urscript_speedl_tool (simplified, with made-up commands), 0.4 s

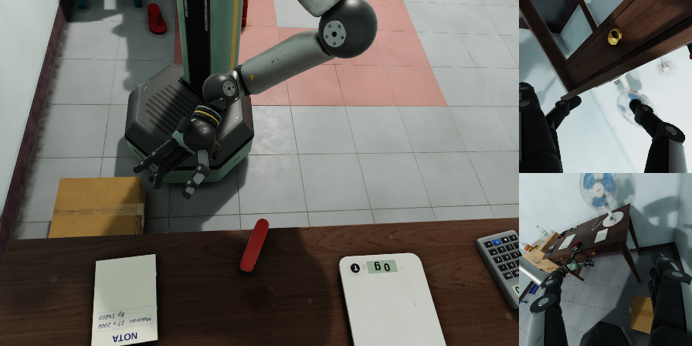R -513 424 599, 49 40 -78, -86 39 -33, 126, tips 0 -75 145, 23 74 147, 0 74 147, -23 74 147. L -101 666 329, -36 23 -91, 74 -53 -42, 73, tips 0 46 145, 23 -101 131, 0 -44 147, -23 -101 131. Camera 1449, 10 87 48, 99 -11 0

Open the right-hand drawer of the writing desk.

right: speedl(in_tool([0.000, 0.000, 0.000, 0.00, 0.00, 0.00]), a=5)
right: rq_move(0)
right: set_thumb([0.000, 0.000, 0.000])
right: set_index([0.000, 0.000, 0.000])
right: set_middle([0.000, 0.000, 0.000])
right: set_ring([0.000, 0.000, 0.000])
left: speedl(in_tool([0.056, -0.012, 0.026, -0.26, 0.23, -0.61]), a=5)
left: rq_move(109)
left: set_thumb([0.000, 0.000, 0.000])
left: set_index([0.000, 0.000, 0.000])
left: set_middle([0.000, 0.000, 0.000])
left: set_ring([0.000, 0.000, 0.000])
